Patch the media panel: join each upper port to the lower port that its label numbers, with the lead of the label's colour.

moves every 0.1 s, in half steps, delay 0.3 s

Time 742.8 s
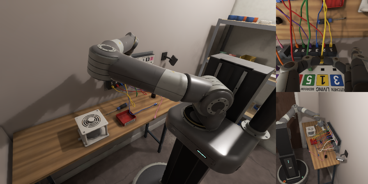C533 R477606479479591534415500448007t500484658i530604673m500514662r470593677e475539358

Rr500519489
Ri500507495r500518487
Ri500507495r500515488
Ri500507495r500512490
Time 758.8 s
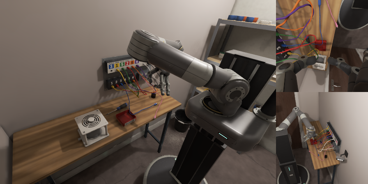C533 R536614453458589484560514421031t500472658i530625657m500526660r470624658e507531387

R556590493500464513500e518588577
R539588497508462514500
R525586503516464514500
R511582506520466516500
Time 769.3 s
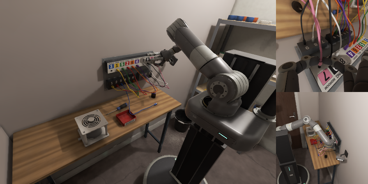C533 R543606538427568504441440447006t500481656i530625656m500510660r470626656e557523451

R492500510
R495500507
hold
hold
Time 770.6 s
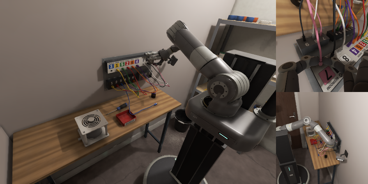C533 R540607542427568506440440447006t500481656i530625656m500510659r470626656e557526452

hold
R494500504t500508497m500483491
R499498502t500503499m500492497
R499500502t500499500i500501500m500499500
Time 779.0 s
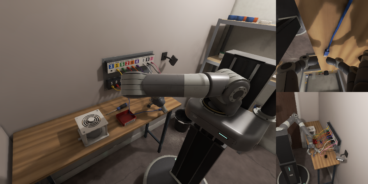C533 R562673464538588529454491588023t500476658i530625657m500522660r470625657e501563365

R495528507500506500500
R499524504
R499514502
R500506500
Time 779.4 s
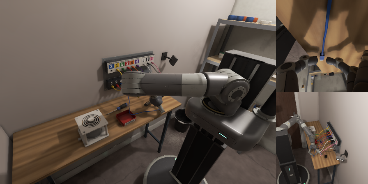C533 R559678468541588523465492593023t500476658i530625657m500522660r470625657e501566372

hold
hold
Rt500504501m500495500
hold
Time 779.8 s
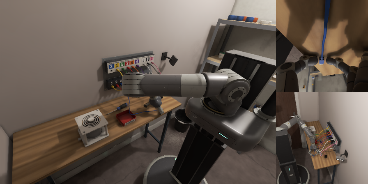C533 R559680468542588523466492594022t500477656i530625657m500522660r470625657e501568374

Rm500495500
Rt500503501m500495500
Rm500495500
Rt500498501m500499499
Rt500505498i500498502m500489493r500498502
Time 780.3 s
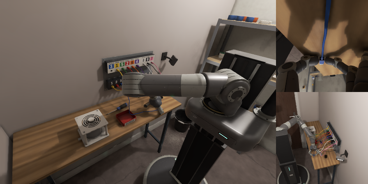C533 R559681468542588522466492594014t500480656i530625657m500518660r470625657e501568374

Rt500512493i500494505m500478485r500494505
Rt500518490i500491508m500471480r500491508
Ri500491507r500492507
Rt500518490m500471481r500492506
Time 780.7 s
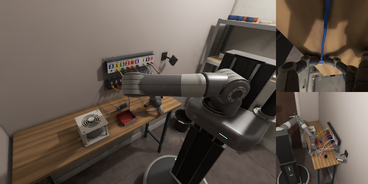C533 R559681468541588522466492594011t500480656i530625657m500515659r470625657e501568374

Rt500518490i500492506r500492506
Ri500492506m500471480r500494504
Rr500498501
hold
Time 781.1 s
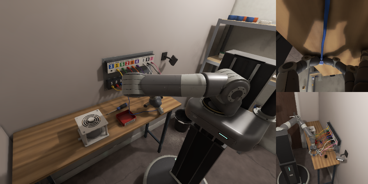C533 R559681469541588524466491594008t500482656i530621661m500513659r470615665e501568374

R503494492
R508474484
R501460462495492502500i500492506r500504497
R484458434489480507500t500517490i500492505m500472481e500440442
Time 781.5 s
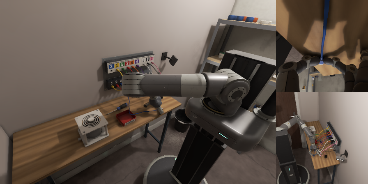C533 R559681469541588524466490594008t500482656i530619661m500513659r470604673e501568373

R471464410484470509500t500514492i500492505m500477485r500504498e505434427
R463468399481464510500t500515491i500492505m500475483e512426426
R459472397479460509500t500517490i500492505m500472481r500505497e519428426
R459474397478460509500t500518489i500492504m500471479e523434425
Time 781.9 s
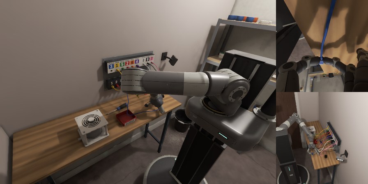C533 R558673460537590523460493591008t500482656i530611668m500513659r470602674e501559366

R454468400477460504500
R445458412475458499500
R438448432471458491500i500496502e531438456
R430436459472460483500e526454471
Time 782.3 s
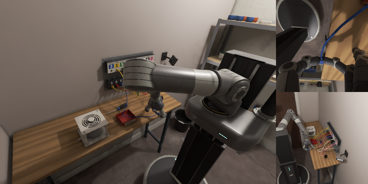C533 R549667437523595519434501576008t500482656i530601674m500514659r470607671e505544349

R426426481474460478500e518468481
R426422492479462475500
R426426505486462480500
R427434520495460490500
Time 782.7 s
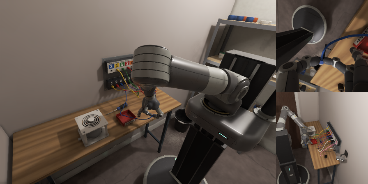C533 R535655422524597507415518549008t500482656i530596676m500514659r470607671e512530337

R430444534504460501500
R432452541506458513500
R435458544507458522500
R435460549506460524500
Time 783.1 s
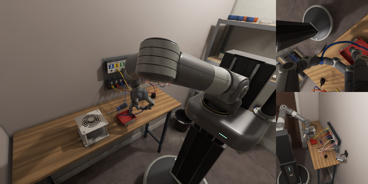C533 R519639422535593507408533519008t500482656i530594677m500514659r470607671e515526334

R436462547504460525500
R436462547501460526500
R438460547501460526500
R438460547499460525500
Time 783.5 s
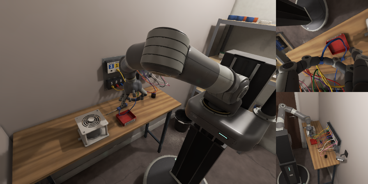C533 R504630432518596519403520490008t500482656i530594677m500514659r470607671e518520334

R440460546500462523500
R445458550503468520500
R452456550508478514500
R462454550516488510500
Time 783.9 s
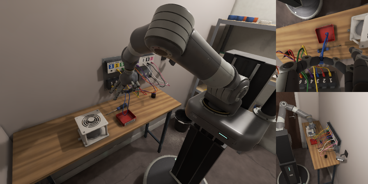C533 R489621442493598521408502460008t500482656i530594677m500514659r470607671e521509344

R467452550521494508500t500517490m500473482
R471454551523496506500m500472481
R471464551519496505500t500515491i500499500m500475484
R469480550516498504500t500517490m500472481
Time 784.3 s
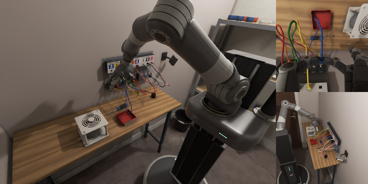C533 R478611454479595524417496444008t500482656i530594677m500514659r470607671e522504352

R470498547510500502500
R473514539506500502500t500514492i500499500m500477486r500499500
R480516525t500513493m500478487
R492508510t500514492m500478486
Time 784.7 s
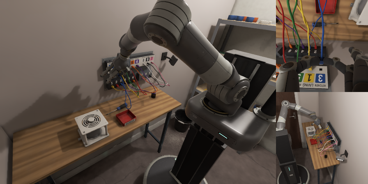C533 R472603465475590537419501441008t500482656i530593677m500514660r470607671e520506353

Rt500513492r500496502
Rt500510495i500498501m500483491r500492504
Rt500508496i500499501m500487493
Ri500501500r500495503
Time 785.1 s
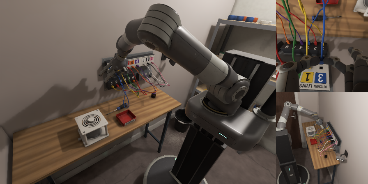C533 R467606471474588539419502442008t500482656i530592677m500514660r470606671e516510357

Ri500507497r500507496
Ri500519490r500519488
Ri500519489
Ri500519488r500518487
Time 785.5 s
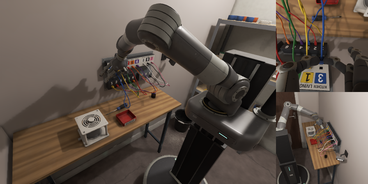C533 R467606471474588539419502441009t500482656i530592678m500514660r470599675e516510357

Ri500518487r500513489
hold
Ri500509492
Ri500504496r500504496
